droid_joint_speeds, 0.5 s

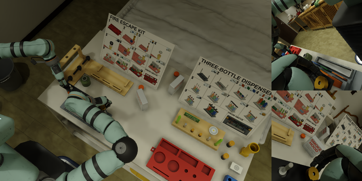R joints 110 58 -83 120 111 -121 157, 506 -132 184, 0 0 -100, 86 -51 0, 23, tips 11 20 104, 20 56 105, 5 56 105. L joints 99 63 -76 92 157 -86 -42, 503 123 183, 0 0 -100, 37 93 0, 24, tips 13 -20 104, 20 -56 106, 5 -57 105. Torso joints 170. Base. Camera 237 -497 1192, 38 25 -89, 54 -84 0

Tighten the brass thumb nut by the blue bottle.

[-0.76, 0.35, 0.79, 0.15, -0.61, 1.00, -2.29, 0.61, 0.001, -0.006, 0.000, 0.000, 0.008, 0.000, 0.000, 0.006, 0.000, 0.30, 0.38, -0.41, 0.70, -1.24, 1.17, 1.66, 0.59, -0.002, 0.004, 0.000, 0.000, -0.011, -0.001, 0.000, -0.007, 0.000, 0.001, 0.000, 0.000, 0.000]
